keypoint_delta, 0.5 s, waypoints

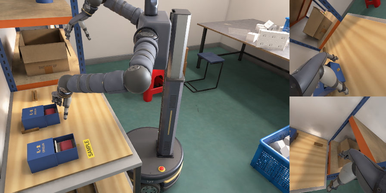R -348 363 1140, 0 100 0, -100 0 1, 96, tips 15 -12 123, 21 106 124, 4 106 125, -13 107 122, -28 104 102. L -363 612 812, -22 97 -10, 43 0 -90, 96, tips 15 10 124, 24 -102 126, 7 -103 125, -10 -41 62, -22 -40 56. Base. Camera 676, 2 54 84, 100 -4 0

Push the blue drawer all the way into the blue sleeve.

R500500500 L498502454496498498496498498t500501500i500498500m500500500r500500504l500500502 B500500500
